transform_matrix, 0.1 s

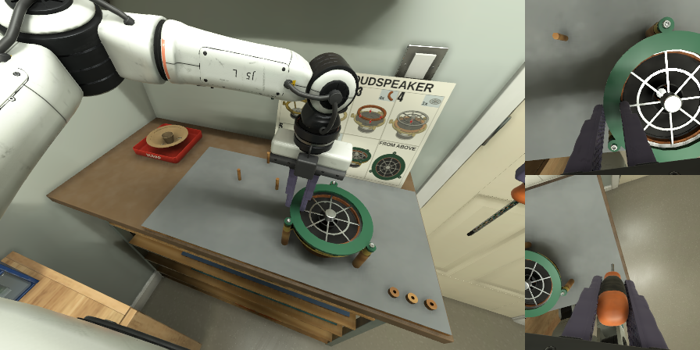R 416 -286 292, 0 0 -100, -48 -88 0, 29. L 434 20 116, 1 4 -100, -7 -100 -4, 21. Base. Head 15 45. Camera 149 21 476, 68 18 -71, 26 -97 0
right matrix: 0.879 -0.478 0.001 0.416 -0.478 -0.879 -0.004 -0.286 0.002 0.003 -1.000 0.292; gripper: 0.029
left matrix: 0.998 -0.069 0.006 0.434 -0.069 -0.997 0.044 0.020 0.003 -0.044 -0.999 0.116; gripper: 0.021
base: 0.000 0.000 0.000
head: 0.263 0.785

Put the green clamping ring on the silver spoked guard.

right matrix: 0.879 -0.478 0.001 0.416 -0.478 -0.879 -0.004 -0.286 0.003 0.003 -1.000 0.293; gripper: 0.019
left matrix: 0.998 -0.069 0.003 0.435 -0.069 -0.997 0.038 0.020 0.000 -0.038 -0.999 0.116; gripper: 0.009
